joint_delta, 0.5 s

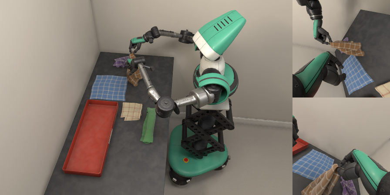R joints 56 54 -34 117 46 -72 47, 565 -198 1104, 31 19 -93, 95 1 32, 0, tips 15 40 123, 17 55 124, 7 45 63, -11 43 56, -22 42 51. L joints 94 35 -76 97 87 -60 -33, 545 2 1088, 42 3 -91, -6 100 0, 7, tips 14 -31 124, 16 -63 127, 6 -43 74, -10 -40 66, -21 -40 58. Torso joints 276. Base. Camera 272 1253 2229, 9 -67 -74, -99 -13 0

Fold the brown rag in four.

R516502515524495488509500t501510497i501489496m500500501r500500500l501500500 L478503469568408527616511t501507500i499492499m500500500r500500500l500501501 B500500500
